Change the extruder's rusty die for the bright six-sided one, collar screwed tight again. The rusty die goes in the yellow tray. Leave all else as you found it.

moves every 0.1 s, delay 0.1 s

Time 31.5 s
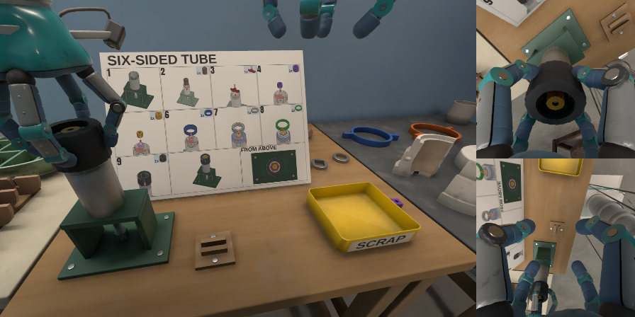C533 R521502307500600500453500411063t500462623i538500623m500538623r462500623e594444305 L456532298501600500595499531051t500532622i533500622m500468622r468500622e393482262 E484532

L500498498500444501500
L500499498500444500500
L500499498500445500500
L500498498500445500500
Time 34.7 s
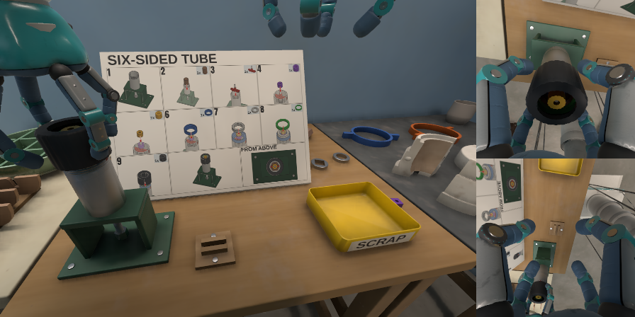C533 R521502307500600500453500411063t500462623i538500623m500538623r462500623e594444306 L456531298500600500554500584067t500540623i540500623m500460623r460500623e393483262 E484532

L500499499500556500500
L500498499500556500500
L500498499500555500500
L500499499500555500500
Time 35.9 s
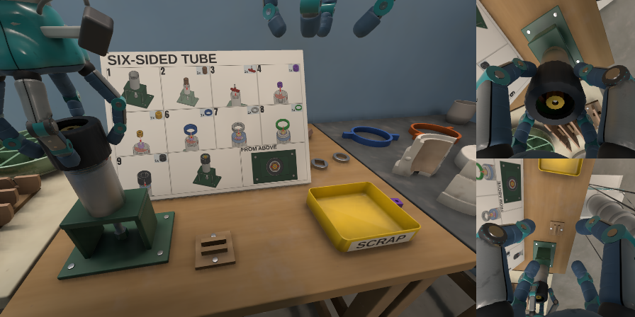C533 R521502307500600500453500411063t500462623i538500623m500538623r462500623e594444305 L456531298500600500542500409057t500535623i536500623m500464623r463500623e393480262 E484532

L500499499500500500500i501500500m500499500r504500500
Lt500492498i491500498m500509498r509500498
L500499499500498500500t500477491i470500488m500530488r529500488
L500499499500488500500t500465482i455500473m500545473r543500474
L500498499500476500500t500463478i452500467m500548467r546500468
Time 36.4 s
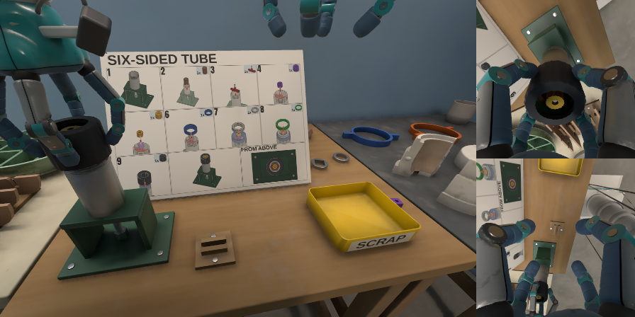C533 R521502307500600500453500411063t500462623i538500623m500538623r462500623e594444306 L456531298500600500542500409053t500533623i534500623m500466623r467500622e393480262 E484532

L500498499500462500500t500464479i453500468
L500497499500451500500m500547468r545500469
L500497499501446500500
L500497499501444500500
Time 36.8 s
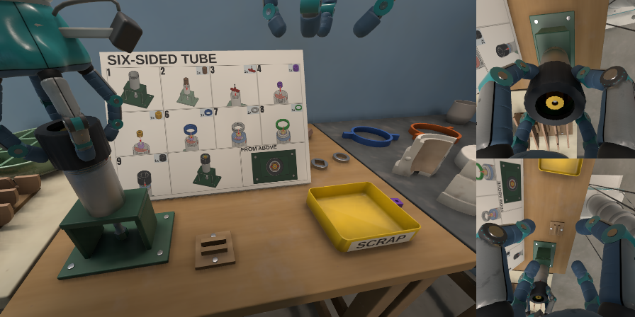C533 R521502307500600500453500411063t500462623i538500623m500538623r462500623e594444305 L456531298500600500582500442051t500532622i533500622m500467622r468500622e393481262 E484532

L500497499500444500500
L500497499500444500500
L500497499500444500500
L500497499500445500500
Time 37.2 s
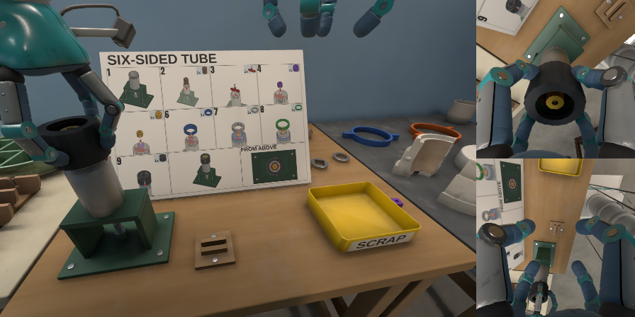C533 R521502307500600500453500411063t500462623i538500623m500538623r462500623e594444305 L456531298500600500598500521051t500532622i533500622m500467622r468500622e393482262 E484532

L500496499500445501500
L500496499500444501500
L500496499501444500500
L499496498501444500500e500506499
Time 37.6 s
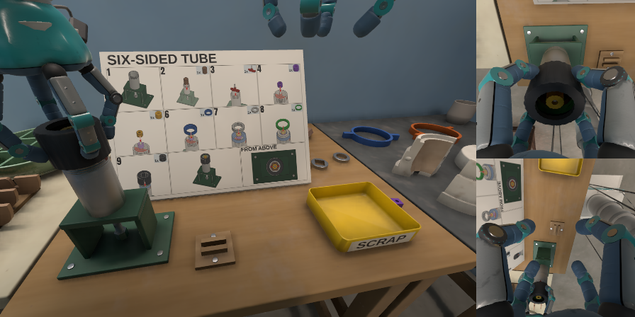C533 R521502307500600500453500411063t500462623i538500623m500538623r462500623e594444305 L456531298500600500551500586051t500532622i533500622m500467622r468500622e393483262 E484532

L500496498500444500500
L500496498500445501500
L500496498500445501500
L500496498500444500500
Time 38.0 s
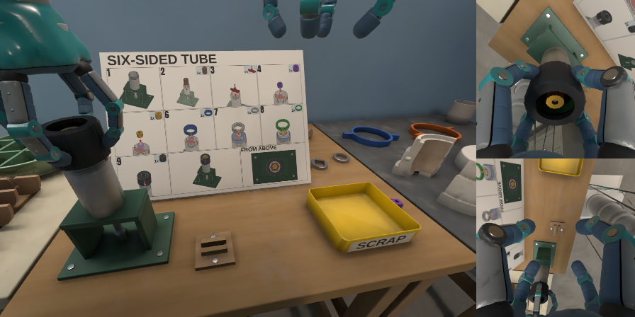C533 R521502307500600500453500412063t500462623i538500623m500538623r462500623e594444305 L456531298500600500471500596051t500532622i533500622m500467622r468500622e393485262 E484532

L500496498500444500500
L500495498500445501500
L500495498500445501500
L500495498500446500500
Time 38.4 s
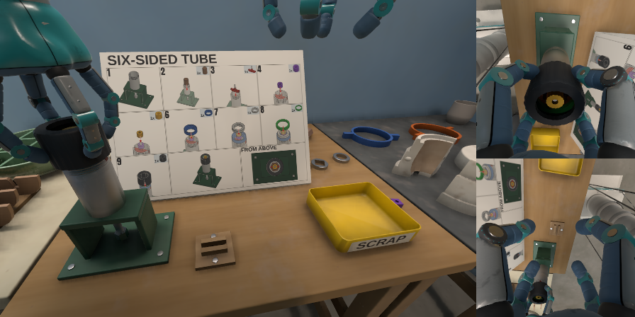C533 R521502306500600500453500411063t500462623i538500623m500538623r462500623e594444305 L456531298500600500410500544051t500532622i532500622m500467622r468500622e394486262 E484532

L500495498500455500500
L500499499500468500500
L501499500500483500500
L501499499
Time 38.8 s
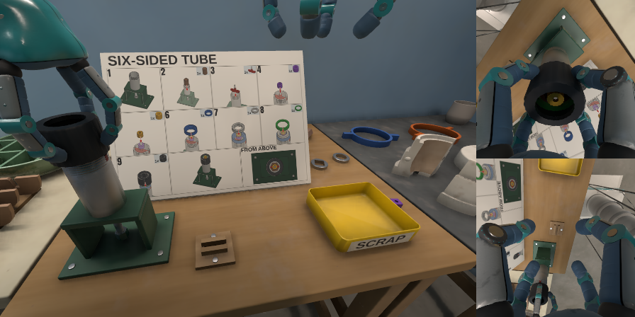C533 R521502307500600500453500411063t500462623i538500623m500538623r462500623e594444306 L455530298500600500401500485051t500531622i532500622m500467622r468500622e394488262 E484532

hold
hold
L500492499
L500484500
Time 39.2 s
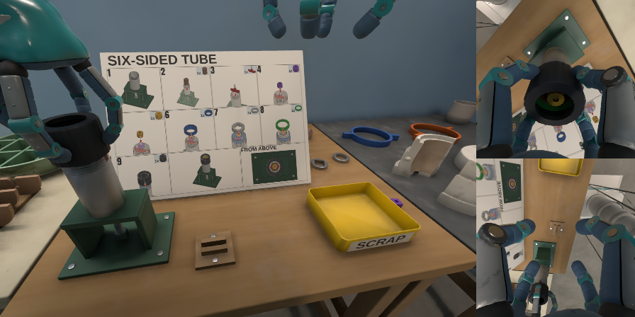C533 R521502307500600500453500411063t500462623i538500623m500538623r462500623e594444306 L456530298500600500403500475051t500531622i532500622m500467622r468500622e394488262 E484532

L500475500e500478503
R498499499 L499470500e498466502
R488501498 L494466504e496462499
R474503496 L487466510
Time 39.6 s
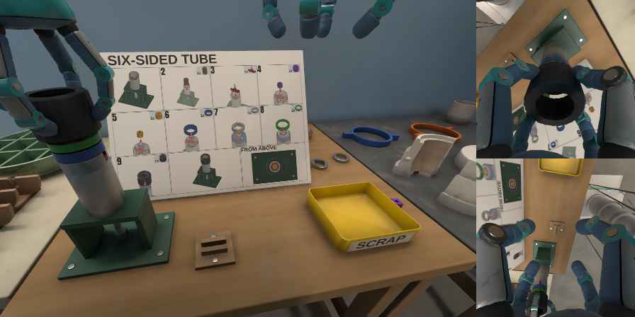C533 R521502307500600500453500411063t500462623i538500623m500538623r462500623e593444306 L455521299500600500403500476051t500531622i532500622m500467622r468500622e393479262 E484532

R461506494 L475473520e494471494
R453507494500499500500 L465482529e493478493
R450507494 L461486533
R450506494 L460490533
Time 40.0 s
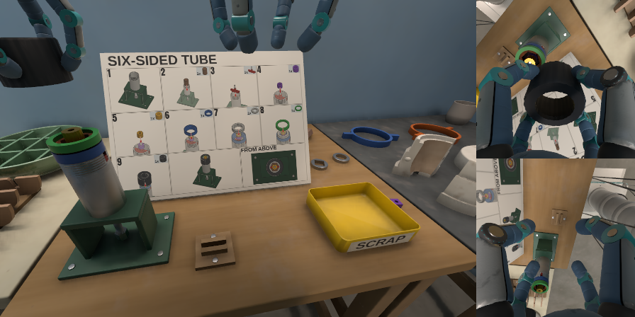C533 R505505305500600500454500411063t500462623i538500623m500538623r462500623e578445309 L446510307500600500403500476051t500531622i532500622m500467622r468500622e391467260 E484532

R450506493501500500500 L459491533
R450506493501499500500 L460492533
R450507493 L461492533
R450507493 L462492532
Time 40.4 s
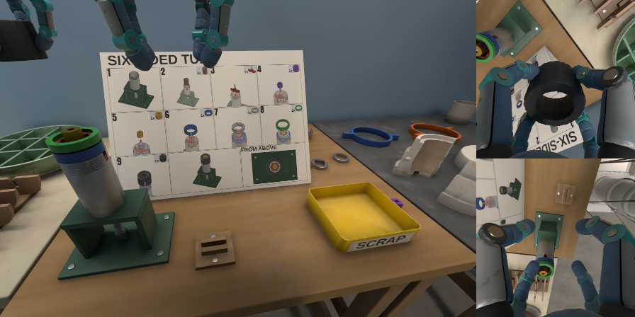C533 R486508302500600500454500411063t500462623i538500623m500538623r462500623e555448309 L430507320501600500403501476051t500531622i532500622m500467622r468500622e391465260 E484532

R451508493 L470496525
R454509494 L479501517
R464510495500499501500 L489501508
R476510496 L497499502
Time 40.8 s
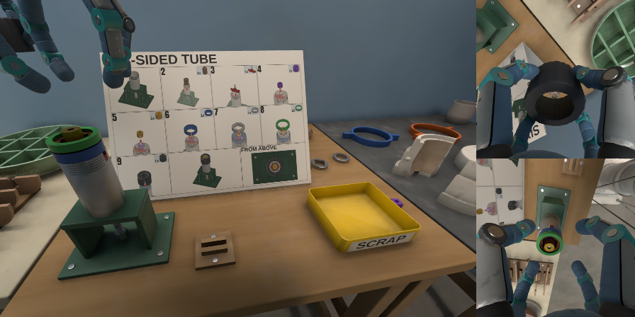C533 R462513299501600500455500411063t500462623i538500623m500538623r462500623e534452303 L415506333501600500403500476051t500531622i532500622m500467622r468500622e397464264 E484532

R489506498
hold
Lt500465481m501547467
hold
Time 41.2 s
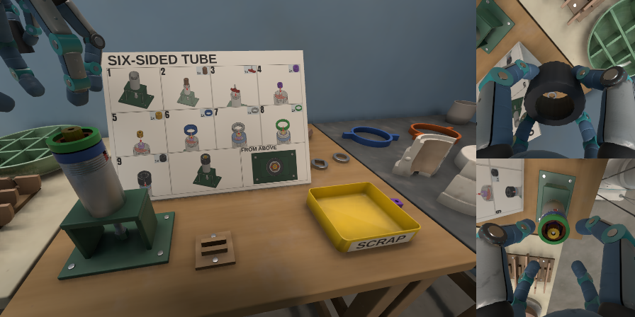C533 R456516299500600500456500410063t500462623i538500623m500538623r462500623e528455300 L414506334500600500403500476051t500531622i532500622m500467622r468500622e397464264 E484532

hold
hold
R499509499t500502500i497500500m500497500r503500500
R497519499t500506498i491500498m500491498r509500498
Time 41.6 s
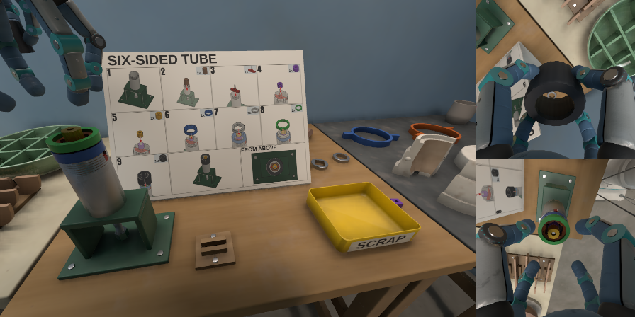C533 R456516299500600500456500410063t500462623i538500623m500538623r462500623e528455300 L414506334500600500403500476051t500531622i532500622m500467622r468500622e397464264 E484532

R497522499t500502500i497500500m500497500r503500500
R499520499501500500500i501500500m500501500r499500500
R501516499
R501511499t500503500i496500500m500496500r504500500
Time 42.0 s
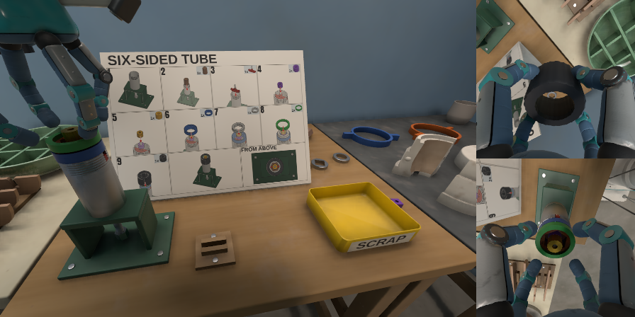C533 R455526299500600500456500410057t500464623i534500623m500534623r466500623e527460300 L414506334500600500403500476051t500531622i532500622m500467622r468500622e397464264 E484532

R500506499t500510500i494500500r506500500
Rt500502500i498500500m500498500r502500500
Rt500505499i493500499m500493499r507500499
Rt500504500i496500500m500496500r504500500
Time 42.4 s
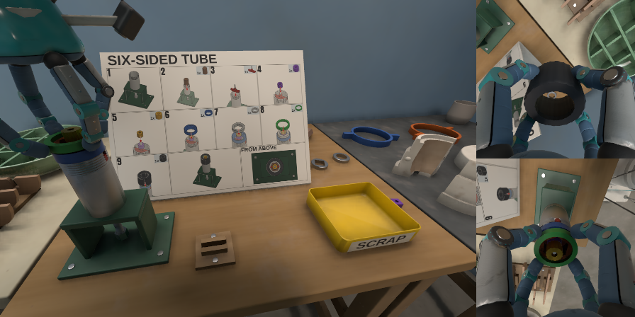C533 R455529299500600500456500410048t500469623i531500623m500531623r469500623e526462300 L414506334500600500403500476051t500531622i532500622m500467622r468500622e397464264 E484532

hold
Rt500501500
Rt500505498i491500497m500491497r509500497
Rt500509496i486500495m500485495r514500495
R501497499t500510496i485500494r515500494
R500490499i486500495m500486495r514500495
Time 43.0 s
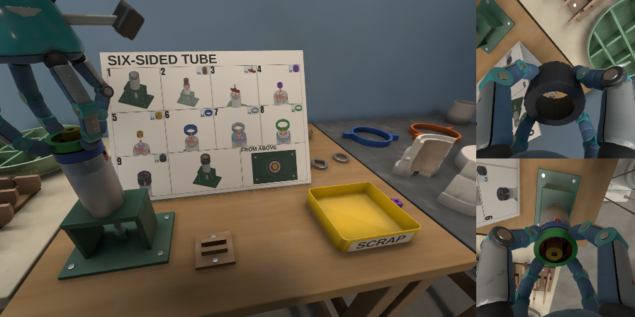C533 R455528299500600500456500410044t500471623i529500623m500529623r471500623e526462300 L414506334500600500403500476051t500531622i532500622m500467622r468500622e397464264 E484532

R500481499
R502475500
R507475500
R519488502
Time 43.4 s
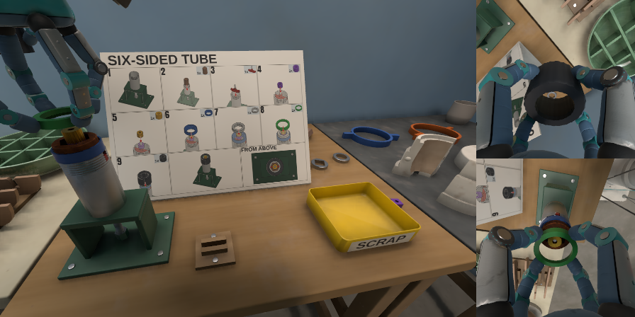C533 R455521299500600500456500410043t500472623i528500622m500528623r472500622e527458300 L414506334500600500403500476051t500531622i532500622m500467622r468500622e397464264 E484532

R532504504
R541517506
R544524506
R544527506
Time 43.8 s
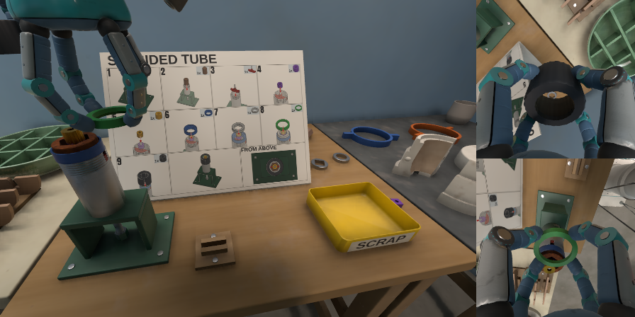C533 R469524301500600501456500410043t500472623i528500622m500528623r472500622e538456306 L414506334500600500403500476051t500531622i532500622m500467622r468500622e397464264 E484532

R543529505
R543530505499500499500
R542531505
R541532505 Li454499467m501547467r545499469
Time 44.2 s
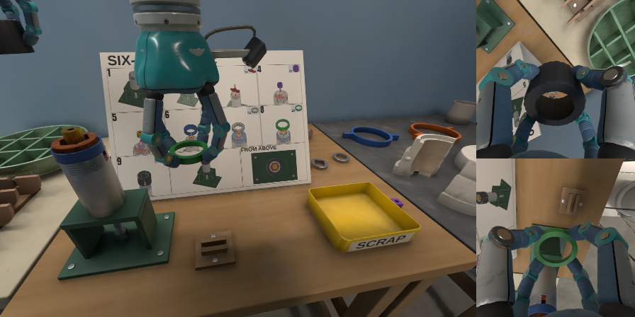C533 R488537304500600500456500410043t500472623i528500622m500528623r472500622e555461312 L414506334500600500403500476051t500531622i532500622m500467622r468500622e397464264 E484532

R541532505 Li454499467m501547467r545499469
R539533505 Li454499467m501547467r545499469
R537535504 Li454499468m501547467r545499469
R533539503500500500500 Li454499468m501547467r545499469
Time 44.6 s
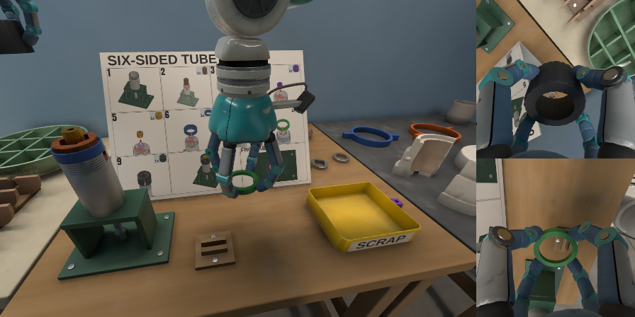C533 R505552307500600500456500410043t500472623i528500622m500528623r472500622e569468315 L414506334500600500403500476051t500531622i532500622m500467622r468500622e397464264 E484532

R529540503e519520500 Li454499468m501547467r545499469
R519537502 Li454499468m501547467r545499469
R509531501 Li454499468m501547467r545499469
R502523499 Li454499468m501547467r545499469
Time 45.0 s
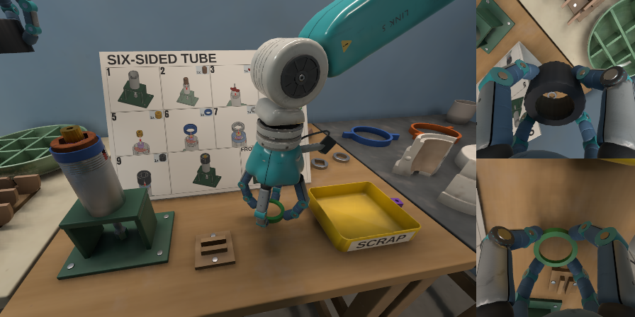C533 R515569309500600500456500410043t500472623i528500622m500528623r472500622e577476315 L414506334500600500403500476051t500531622i532500622m500467622r468500622e397464264 E484532

R501515499 Li454499468m501547467r545499469
R500507499 Li454499468m501547467r545499469
Lt500466481i454499468m501547467r545499469
Li454499468m501547467r545499469
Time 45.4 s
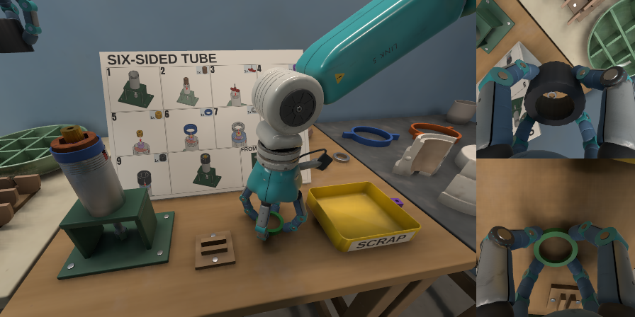C533 R516575309501600500456500410043t500472623i528500622m500528623r472500622e576482315 L414506334500600500403500476051t500531622i532500622m500467622r468500622e397464264 E484532

Li454499468m501547467r545499469
Rt500507498i490501497m500489497r510501497 Li454499468m501547467r545499469
Rt500502499i496500499m500496499r504500499 Li454499468m501547467r545499469
R501499499500500501500t500499500i501500500m500501500r499500500 Li454499468m501547467r545499469
Rt500498500i502500500m500502500r498500500 Li454499468m501547467r545499469
R500497499t500500499i500500499m500501500r499500500 Li454499468m501547467r545499469
R500489500t500499500i501500500m500501500r499500500 Li454499468m502547467r545499469
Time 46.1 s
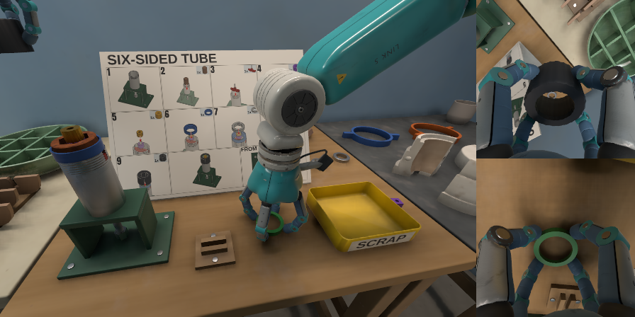C533 R516575309500600500456500410047t500470623i530500623m500530623r470500623e576482315 L414506334500600500403500476051t500531622i532500622m500467622r468500622e397464264 E484532

R499480500t500497500i503500500m500503500r497500500 Li454499468m502547467r545499469
R495468499 Li454499468m502547467r545499469
R489458498t500497500i503500500e497472501 Li454499468m502547467r545499469
R481453497m500502500r498500500 Li454499468m502547467r545499469
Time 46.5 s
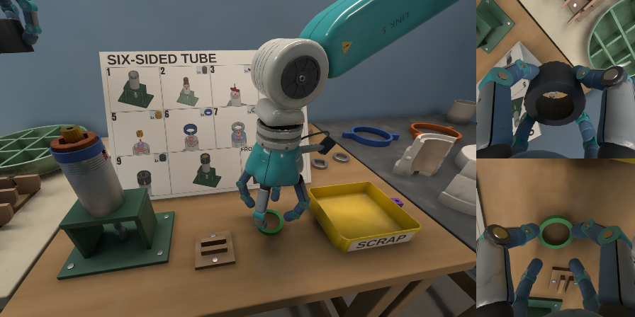C533 R514565309499600500456500410052t500467623i532500623m500533623r467500623e577477315 L414505334500600500403500476051t500531622i532500622m500467622r468500622e397464264 E484532

R474452496 Li454499468m502547467r545499469
R469453496i501500500 Li454499468m502547467r545499469
R467455495t500499500 Lt500466482i454499468m502547467r545499469
R464457495 L500499499i454499468m502547467r545499469
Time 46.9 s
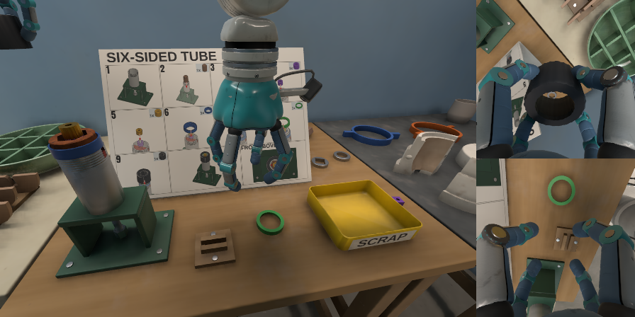C533 R502544307499600500456500410055t500466623i534500623m500534623r466500623e571464315 L414504334500600500403500476051t500531622i532500622m500467622r468500622e397463264 E484532

R462459494 Li454499468m502547467r545499469
R459462494 Li454499468m502547467r545499469
R457464493 Li454499468m502547467r545499469
R455467492501500500500 Li454499468m502547467r545499469
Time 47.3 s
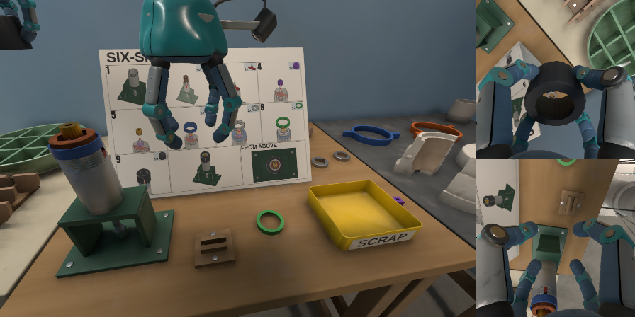C533 R485527305500600500456499410056t500465623i534500623m500534623r466500623e558457312 L414505334500600500403500476051t500531622i532500622m500467622r468500622e398463264 E484532

R454470492 Li454499468m502547467r545499469
R452475491 Li454499468m502547467r545499469
R452481490 Li454499468m502547467r545499469
R460492491 Li454499468m502547467r545499469
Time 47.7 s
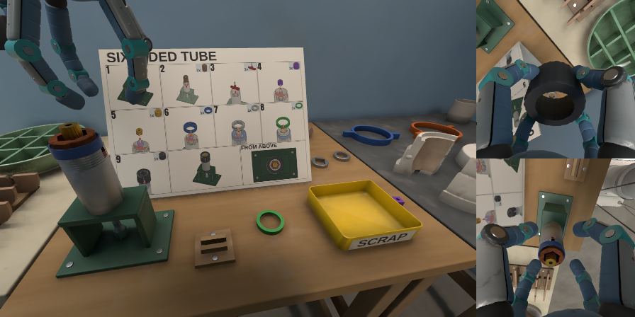C533 R465516301500600500456500410056t500465623i534500623m500534623r466500623e540453306 L414505334500600500403500476051t500531622i532500622m500467622r468500622e398463264 E484532

R472501494 Li454499468m502547467r545499469
R486503497 Li454499468m502547467r545499469
Li454499468m502547467r545499469
Li454499468m502547467r545499469
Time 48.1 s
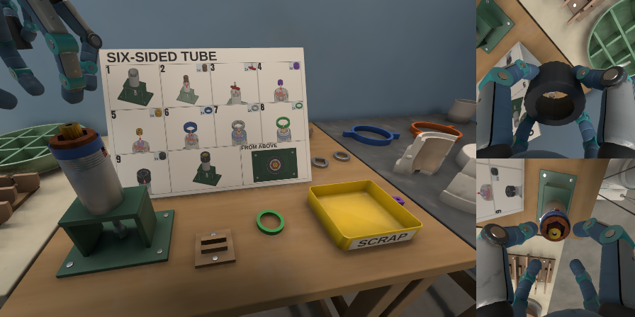C533 R455516299500600500456500410056t500465623i534500623m500534623r466500623e527455299 L414505334500600500403500476051t500531622i532500622m500467622r468500622e398463264 E484532

Li454499468m502547467r545499469
R500500499t500502500i499500500m500498500r501500500 Li454499468m502547467r545499469
R500509498t500503500i495500500m500495499r505500499 Li454499468m502547467r545499469
R500518498t500502500i499500500m500499500r501500500 Li454499468m502547467r545499469
